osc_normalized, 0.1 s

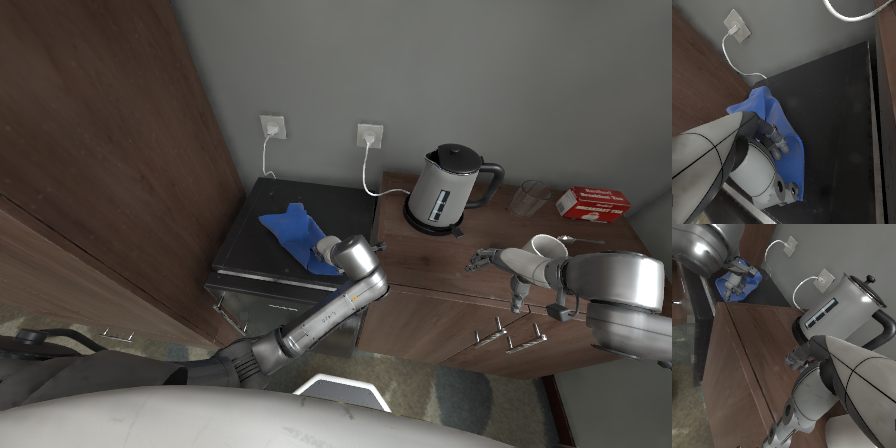R 429 -302 862, -4 -3 -100, 82 57 -5, 104, tips 9 -10 133, 25 112 135, 6 113 135, -11 113 131. L 500 82 737, 0 0 -100, -71 -70 0, 43, tips 14 -21 134, 25 -80 135, 7 -80 135, -11 -81 131. Base. Head 10 52. Camera 126 10 1415, 61 11 -79, 17 -99 0

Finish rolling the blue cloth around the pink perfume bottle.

[0.002, 0.000, -0.001, 0.000, 0.000, 0.000, -1.00, 0.000, 0.000, 0.000, 0.000, 0.000, 0.000, 0.000, 0.000, 0.000, 0.000, 0.000, 0.000, 0.000, 0.000, 0.000, 0.000, 0.000, 0.000, 0.28, 0.008, -0.023, 0.001, 0.001, 0.028, -0.005, 0.000, 0.019, 0.000, 0.000, 0.019, 0.000, 0.000, 0.000, 0.000, 0.000, 0.000]
